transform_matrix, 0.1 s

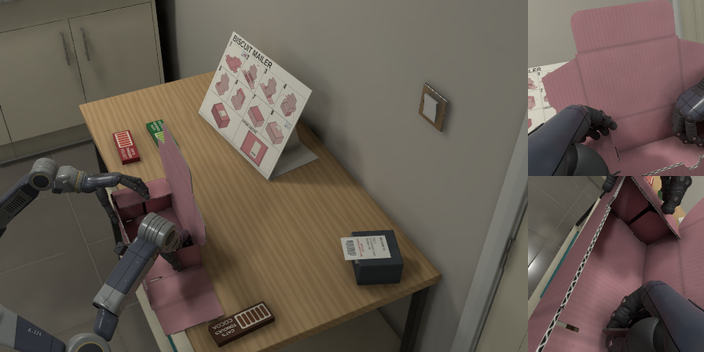R 587 -100 836, 18 -18 -97, 28 95 -13, 6, tips 13 40 124, 20 53 121, 4 70 123, -12 73 122, -28 74 109. L 530 89 906, 41 -52 -75, -88 -2 -47, 89, tips 14 5 125, 21 -99 125, 4 -99 125, -13 -100 122, -28 -99 105. Base. Camera 299 -1198 2092, 33 68 -65, 90 -44 0
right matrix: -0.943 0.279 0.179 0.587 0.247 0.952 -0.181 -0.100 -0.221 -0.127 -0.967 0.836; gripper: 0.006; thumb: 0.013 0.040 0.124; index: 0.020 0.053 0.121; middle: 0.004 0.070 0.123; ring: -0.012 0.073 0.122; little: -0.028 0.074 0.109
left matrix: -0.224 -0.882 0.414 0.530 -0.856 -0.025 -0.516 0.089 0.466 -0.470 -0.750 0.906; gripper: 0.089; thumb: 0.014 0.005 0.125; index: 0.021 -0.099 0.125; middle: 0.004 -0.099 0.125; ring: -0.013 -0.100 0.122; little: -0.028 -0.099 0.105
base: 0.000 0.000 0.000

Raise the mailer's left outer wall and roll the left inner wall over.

right matrix: -0.948 0.276 0.162 0.587 0.245 0.951 -0.186 -0.104 -0.205 -0.137 -0.969 0.820; gripper: 0.000; thumb: 0.015 0.045 0.123; index: 0.020 0.045 0.118; middle: 0.004 0.071 0.124; little: -0.028 0.075 0.110
left matrix: -0.237 -0.912 0.335 0.533 -0.850 0.027 -0.526 0.076 0.471 -0.409 -0.782 0.902; gripper: 0.087; thumb: 0.015 0.003 0.126; index: 0.021 -0.100 0.126; ring: -0.012 -0.099 0.122
base: 0.000 0.000 -0.001
